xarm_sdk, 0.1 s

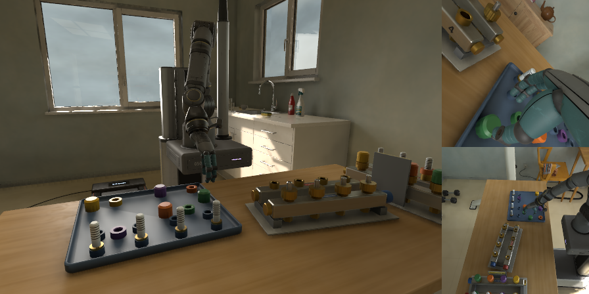R 421 -98 86, 0 0 -100, 99 -11 0, 50, tips 13 8 104, 20 71 105, 5 71 105. Base. Camera 1050 -328 307, -90 39 -21, 39 92 0
arm.set_servo_cartesian([420.8, -98.0, 85.7, -179.8, 0.0, 83.9])
arm.set_gripper_position(529)
arm.move_thumb(13.0, 7.9, 104.2)
arm.move_index(20.0, 70.8, 105.0)
arm.move_middle(4.8, 70.6, 105.0)
base.move(0.0, 0.0, 0.0)

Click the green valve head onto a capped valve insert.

arm.set_servo_cartesian([413.3, -103.9, 61.6, -179.8, 0.0, 90.9])
arm.set_gripper_position(530)
arm.move_thumb(12.8, 8.1, 104.2)
arm.move_index(20.0, 70.6, 105.0)
arm.move_middle(4.1, 71.1, 105.1)
base.move(0.1, 0.0, 0.0)
